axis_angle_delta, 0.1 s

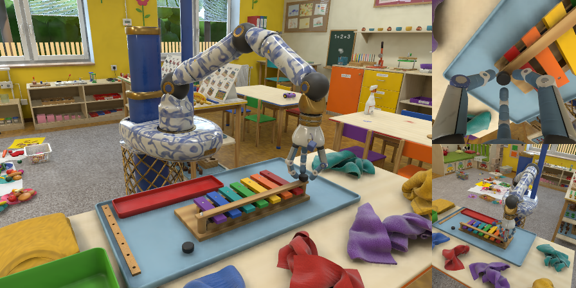R 624 55 91, 0 -1 -100, -99 -12 0, 35, tips 0 -26 146, 22 13 146, -22 13 147. Base. Camera 1041 -670 466, -70 63 -34, 67 74 1

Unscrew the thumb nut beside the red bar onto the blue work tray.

position: 0.0 0.0 -0.6; thumb: 0.0 0.1 0.0; index: 0.0 0.0 0.0; middle: 0.0 0.0 0.0
base: 0.0 0.0 0.0
